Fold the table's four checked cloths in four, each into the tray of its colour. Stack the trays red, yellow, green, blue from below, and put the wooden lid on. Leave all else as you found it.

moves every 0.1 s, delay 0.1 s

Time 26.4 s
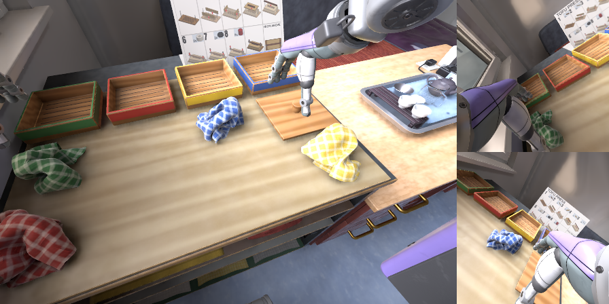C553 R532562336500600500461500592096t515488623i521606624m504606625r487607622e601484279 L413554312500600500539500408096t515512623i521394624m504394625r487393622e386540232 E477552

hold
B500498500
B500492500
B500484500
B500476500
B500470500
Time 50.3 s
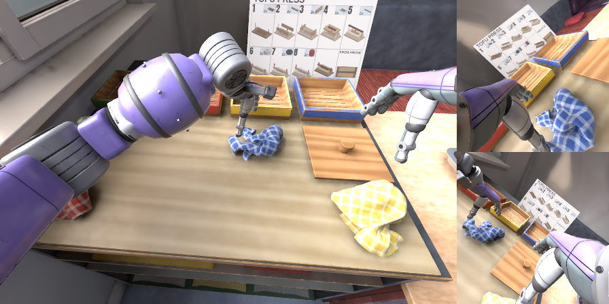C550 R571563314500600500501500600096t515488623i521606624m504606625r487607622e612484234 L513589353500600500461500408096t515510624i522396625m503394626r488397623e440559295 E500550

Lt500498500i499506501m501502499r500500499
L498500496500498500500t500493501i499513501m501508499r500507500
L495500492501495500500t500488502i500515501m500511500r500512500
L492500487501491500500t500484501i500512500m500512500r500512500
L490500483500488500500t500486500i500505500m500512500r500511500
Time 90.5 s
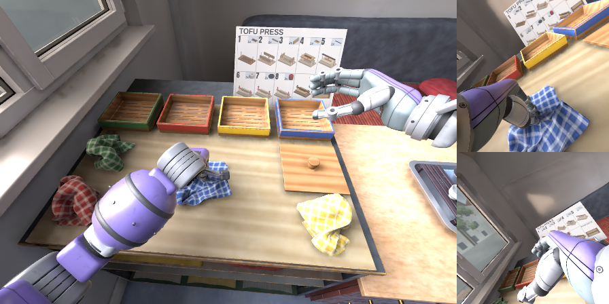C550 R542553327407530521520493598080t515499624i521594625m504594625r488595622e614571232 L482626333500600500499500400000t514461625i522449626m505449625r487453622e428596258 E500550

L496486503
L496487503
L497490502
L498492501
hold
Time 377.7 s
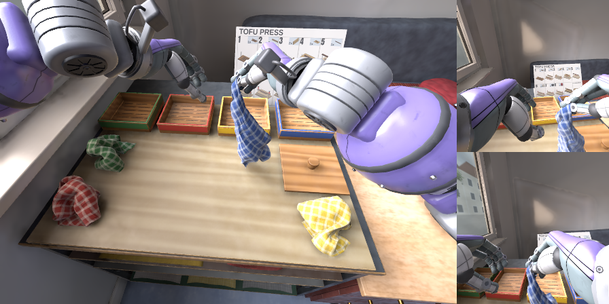C550 R506554341442571541524467591000t514547624i522551626m503548626r487547622e591569278 L486557341555583513509510401042t516482624i521425625m504425625r487426622e394530279 E500550

R492479496499493486500e492470522 L480504496501506496500
R493478496499493486500 L476506496501506496500
R493478496499494485500 L474508495501506496500
R492477496499494485500 L471510496501506496500
R492477497499494486500 L469511497501505496500
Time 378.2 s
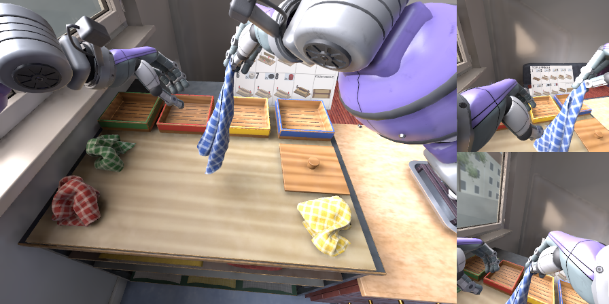C550 R503544338457583534507465594000t513547624i522551626m503549626r487547622e586553289 L476559339561579509499511401040t515481624i521425625m504426625r488425622e385532267 E500550

R493480497499495489500 L473509497501504497500
R495485497499496491500 L479506498501503498500
R497492499 L489503499
R500497500500499498500 L497501500500501500500
hold
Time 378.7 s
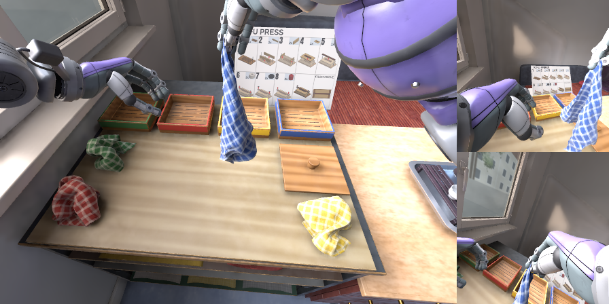C550 R500535337470591530493467594000t513548624i522551626m503549626r487547622e580542295 L465563338565576506493513401040t515481624i521425625m504426625r488425622e380533256 E500550

L500500500
hold
hold
hold
L500501501500499499500
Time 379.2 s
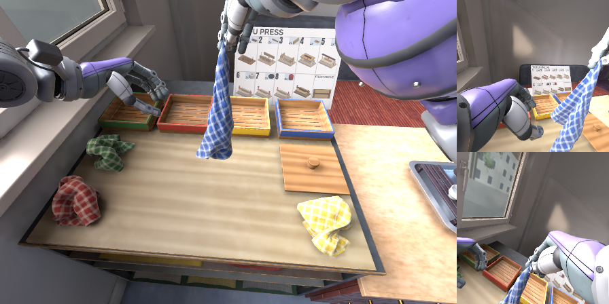C550 R501535337470591530493467594000t513548624i522551626m503549626r487547622e580542295 L465563338565576505493513401040t515481624i521425625m504426625r488425622e380533256 E500550

L500502505500498496500e501498502
L499504511501496492500
L499507517502493487500
L498512519502492482500
L497515518501493478500e502512502
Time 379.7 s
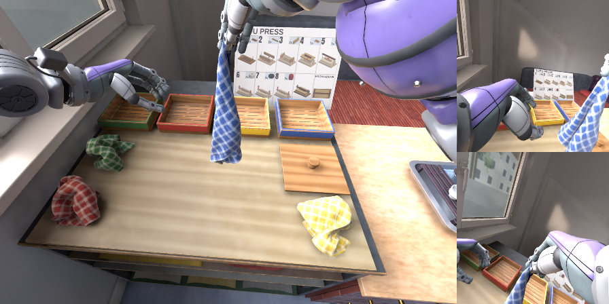C550 R501535337470591530493467594000t513548624i522551626m503549626r487547622e580542295 L465564343574566512502515401040t515481624i521425625m504426625r488425622e380534256 E500550

L497518512501495476500e502513501
L497521505500498476500e503513501
L498524496498501476500e502517499
L499523488497505477500e502516498
L500524480496508479500e502514498
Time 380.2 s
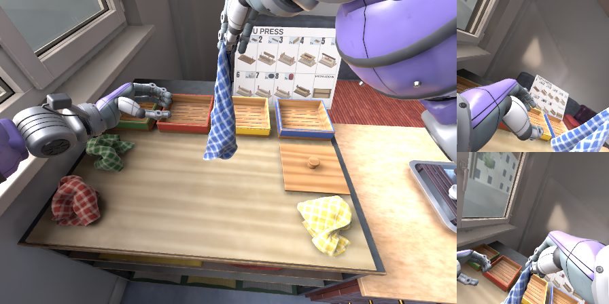C550 R501535337470591530493467594000t513548624i522551626m503549626r487547622e580542295 L464574346594530514512510401040t515481624i521425625m504426625r488425622e381541257 E500550

L500523478495509482500e502512499
L500518479494508486500e502510499
L500512484496506491500
L500507490498504495500
hold
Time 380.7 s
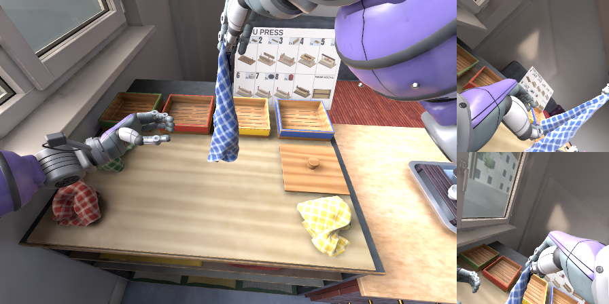C550 R501536337470591530493467594000t513548624i522551626m503549626r487547622e580542295 L464582336600506500500501400040t515481624i521425625m504426625r488425622e382547257 E500550

hold
hold
hold
hold
hold
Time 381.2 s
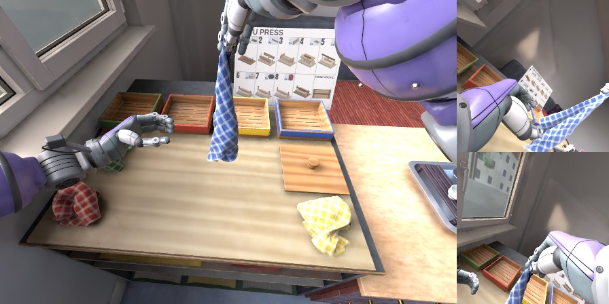C550 R501536337470591530493467594000t513548624i522551626m503549626r487547622e580542295 L464582335600505499499500400040t515481624i521425625m504426625r488425622e382547257 E500550

hold
hold
hold
hold
hold
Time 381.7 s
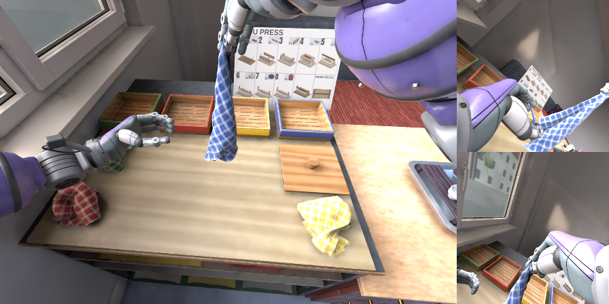C550 R501536337470591530493467594000t513548624i522551626m503549626r487547622e580542295 L464582335600505499499500400040t515481624i521425625m504426625r488425622e382547257 E500550

hold
hold
hold
hold
hold
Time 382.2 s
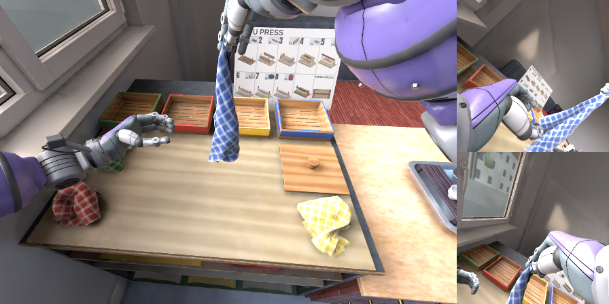C550 R501536337470591530493467594000t513548624i522551626m503549626r487547622e580542295 L464582335600505499499500400040t515481624i521425625m504426625r488425622e382547257 E500550

hold
hold
hold
hold
hold
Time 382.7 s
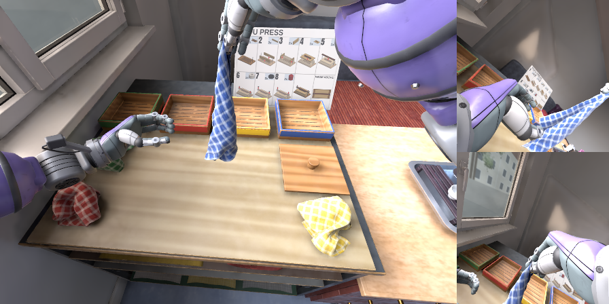C550 R501536337470591530493467594000t513548624i522551626m503549626r487547622e580542295 L464582335600505499499500400040t515481624i521425625m504426625r488425622e382547257 E500550

hold
hold
hold
hold
hold
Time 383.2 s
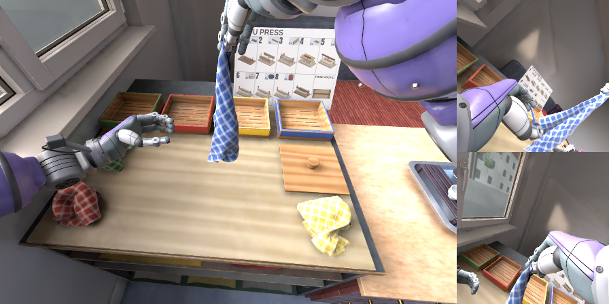C550 R501536337470591530493467594000t513548624i522551626m503549626r487547622e580542295 L464582335600505499499500400040t515481624i521425625m504426625r488425622e382547257 E500550

hold
hold
hold
hold
R500501501499500496500
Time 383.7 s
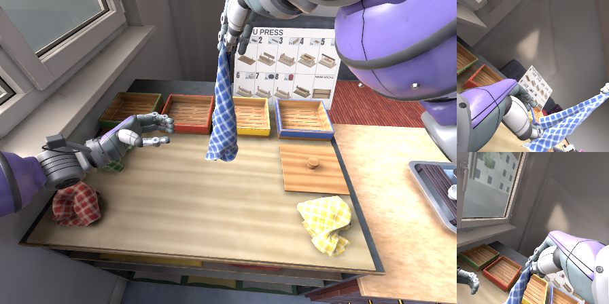C550 R501536337470591530493467594000t513548624i522551626m503549626r487547622e580542295 L464582335600505499499500400040t515481624i521425625m504426625r488425622e382547257 E500550

R501501503499501492500
R501502505499502487500
R502503506499503484500
R502504507498504482500e485478508
R502503507498504482500e488473506
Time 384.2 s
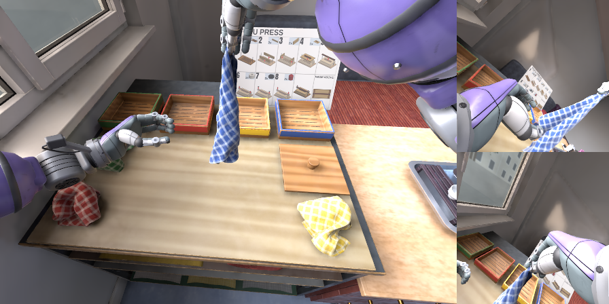C550 R502537339489595529490470595000t513549624i522551626m503550627r487547622e576537297 L464582335600505499499500400040t515481624i521425625m504426625r488425622e382547257 E500550

R502503506499503482500e490470504
R502503506499503482500t508538476e491468502
R503505507498504482500e488471502
R502504507498504483500e486471501
R502505507498503482500e485473501
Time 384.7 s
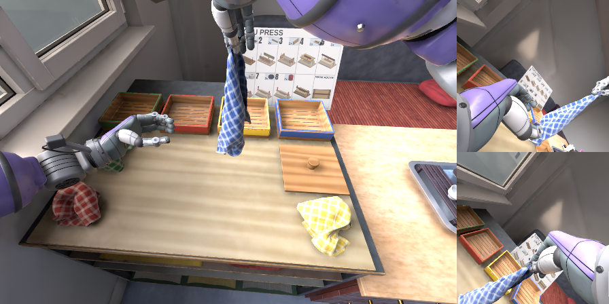C550 R504539342518595526488476596000t513549623i522551626m503550627r487547622e570522299 L464582335600505499499501400040t515481624i521425625m504426625r488425622e382547257 E500550

R502503507499503482500e483473499
R503505507498504482500e481477499
R503504507498504483500e480477498 L500499500
R502506507498503483500e477480498
R502505507499503482500e475480497
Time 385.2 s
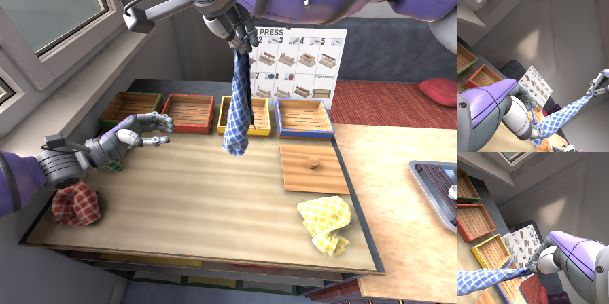C550 R507541346551584519488485598000t513550623i522551626m503551627r487547622e561509299 L464582335600505499499500400040t515481624i521425625m504426625r488425622e382547257 E500550

R502506507499503482500e475482496
R503505507499503483500e475485496
R502505506499503486500e479491497
R502503504499502489500e483492497
R501502502
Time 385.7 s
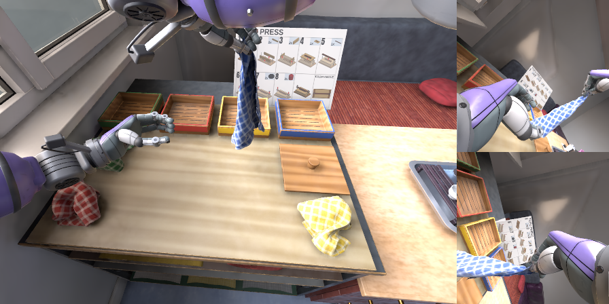C550 R509543349574566514490490599000t513550623i522551626m503551627r487547622e549501297 L464582335600505499499500400040t515481624i521425625m504426625r488425622e382547257 E500550

hold
R500500500
hold
hold
hold
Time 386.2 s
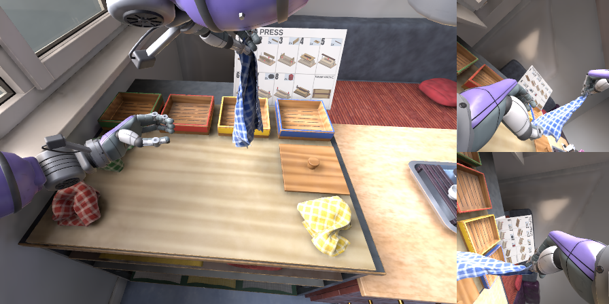C550 R510543350576564514490491599000t513550623i522551626m503551627r487547622e546500297 L464582335600505499499500400040t515481624i521425625m504426625r488425622e382547257 E500550

hold
hold
hold
hold
hold
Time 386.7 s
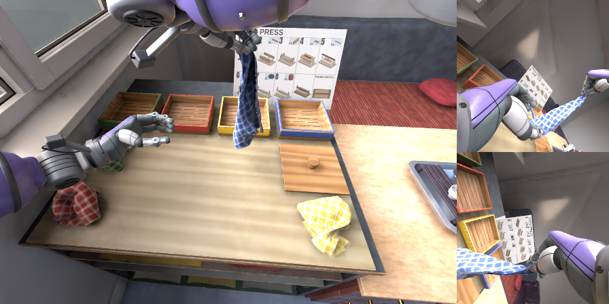C550 R510543350576564514490491599000t513550623i522551626m503551627r487547622e546500297 L464582335600505499499500400040t515481624i521425625m504426625r488425622e382547257 E500550

hold
hold
hold
hold
hold
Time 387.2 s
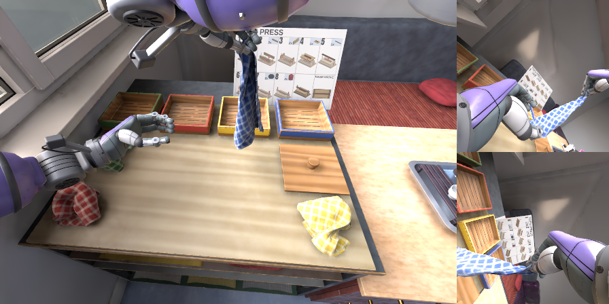C550 R510543350576564514490491599000t513550623i522551626m503551627r487547622e546500297 L464582335600505499499500400040t515481624i521425625m504426625r488425622e382547257 E500550

hold
hold
hold
hold
hold
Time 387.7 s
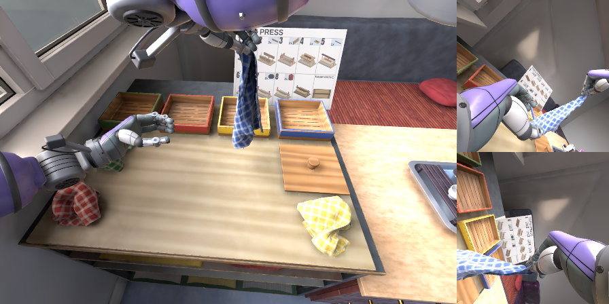C550 R510543350576564514490491599000t513550623i522551626m503551627r487547622e546500297 L464582335600505499499500400040t515481624i521425625m504426625r488425622e382547257 E500550

hold
hold
hold
hold
hold
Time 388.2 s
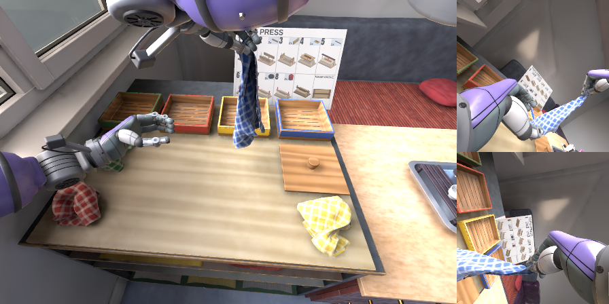C550 R510543350576564514490491599000t513550623i522551626m503551627r487547622e546500297 L464582335600505499499500400040t515481624i521425625m504426625r488425622e382547257 E500550

hold
hold
hold
hold
hold
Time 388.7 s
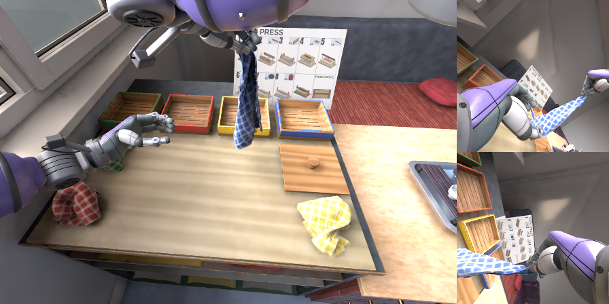C550 R510543350576564514490491599000t513550623i522551626m503551627r487547622e546500297 L464582335600505499499500400040t515481624i521425625m504426625r488425622e382547257 E500550

hold
hold
hold
hold
hold
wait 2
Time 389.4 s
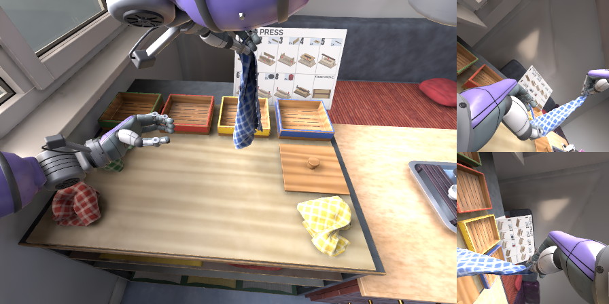C550 R510543350576564514490491599000t513550623i522551626m503551627r487547622e546500297 L464582335600505499499500400040t515481624i521425625m504426625r488425622e382547257 E500550

hold
hold
hold
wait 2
R501500500500503501500 L502501499499499500500
R502500500500507503500e495496498 L505501498499497500500
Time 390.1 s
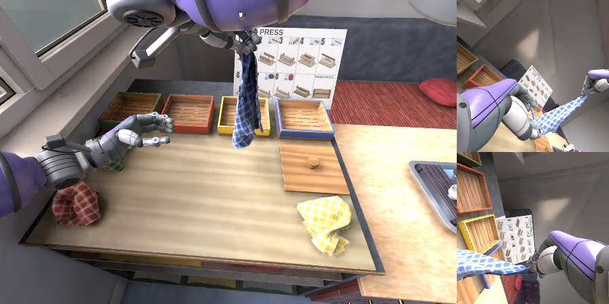C550 R510543350576564514490491599000t513550623i522551626m503551627r487547622e546500297 L464582335600505499499500400040t515481624i521425625m504426625r488425622e382547257 E500550

R502500501501511506500e493494497 L507501497500494500500
R503499501502514508500 L509501495501493500500
R504500501502515509500e493498499 L510502495500493500500
R504500501502515509500e492494497 L511502495500493500500
R504499501502515509500e492492496 L511502495500492500500
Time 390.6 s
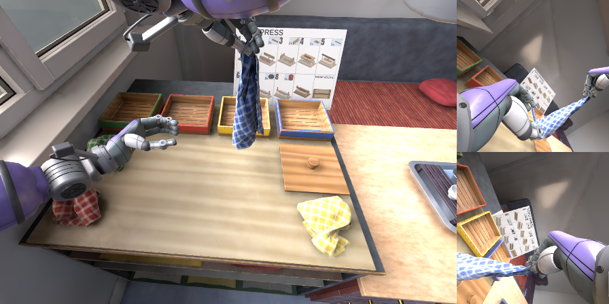C550 R511544349571570502507489599000t513550623i523552626m503551627r487547622e544499297 L468583334600505507507500400040t515481624i521425625m504426625r488425622e382551254 E500550

R504499500502515509500e494494497 L511502495500492500500
R505500501502516509500e496499499 L511502495500493500500
R505499501503515508500e497501500 L511502495500493500500e504516492
R505500500504515508500e497499499 L511502495500492500500e504515494
R504500499505515508500e497495498 L511502494500492500500e505512497
